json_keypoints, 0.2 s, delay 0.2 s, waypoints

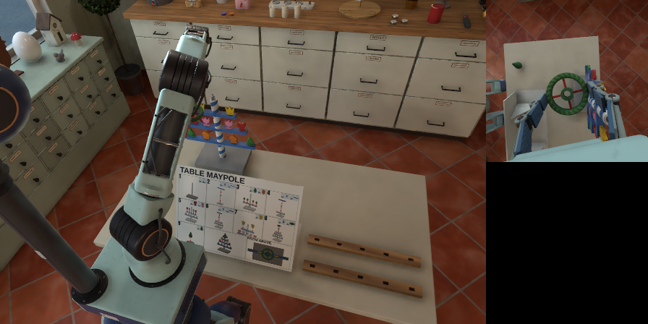R 557 115 331, -5 25 -97, 98 21 0, 93. Base. Camera -293 -397 1065, 64 25 -72, 29 -95 -8
{"arm": {"points": [563.3, 85.4, 447.4, 502.1, 103.7, 331.2, 612.7, 127.0, 331.5]}, "base": [0.0, 0.0, 0.000]}

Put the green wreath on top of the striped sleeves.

{"arm": {"points": [623.8, 41.8, 497.4, 570.9, 70.2, 381.3, 674.3, 74.6, 381.4]}, "base": [0.0, -0.3, 0.000]}
